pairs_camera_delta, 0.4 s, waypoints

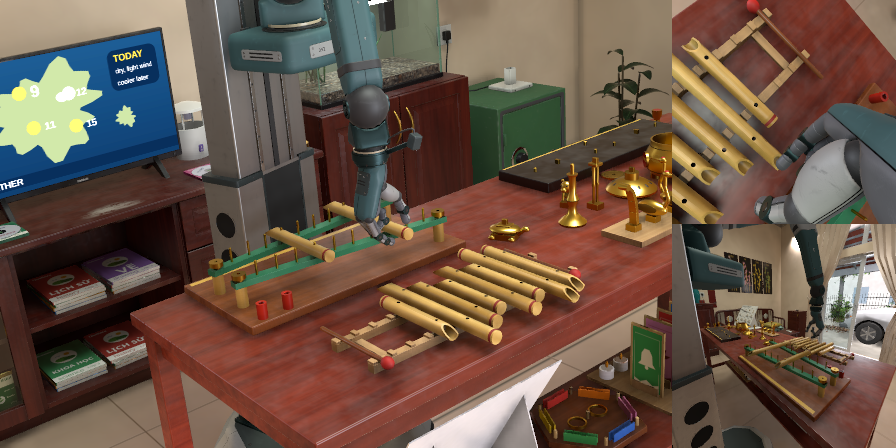R 110 9 1700, 55 56 62, -57 79 -21, 20, tips 15 23 124, 15 71 126, 7 44 74. Base. Camera 1551, -10 -93 -36

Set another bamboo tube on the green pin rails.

position x=+14 y=+42 z=-89 rotation rx=-0.5 ry=+0.7 rz=+0.2 grip=-1 thumb thumb_x=+0 thumb_y=+0 thumb_z=+0 index index_x=+0 index_y=+1 index_z=+0 middle middle_x=+0 middle_y=+0 middle_z=+0 | base forward=+0 left=+0 turn_left=+0.0
